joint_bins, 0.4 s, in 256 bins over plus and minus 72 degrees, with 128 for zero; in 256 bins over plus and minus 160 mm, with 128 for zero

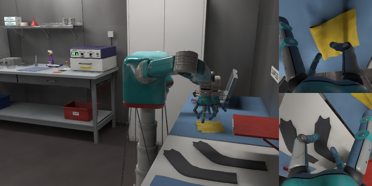R joints 92 75 -98 132 -88 68 -99, 341 -266 158, 0 0 -100, 99 -15 0, 44, tips 0 -29 123, 96 0 108, 0 28 123, -96 0 109. L joints 63 19 -61 93 -116 99 15, 413 30 80, 1 0 -100, 46 -89 0, 34, tips 0 23 123, 96 0 108, 0 -24 123, -97 0 108. Torso joints 504. Base. Camera 232 -1601 628, -17 95 -25, 98 17 -1

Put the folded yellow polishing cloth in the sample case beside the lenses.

128 128 128 128 128 128 128 89 128 128 128 128 128 128 128 128 128 128 128 128 127 139 123 142 133 125 95 68 128 128 128 128 128 128 128 128 128 128 128 128 128 128 128 128
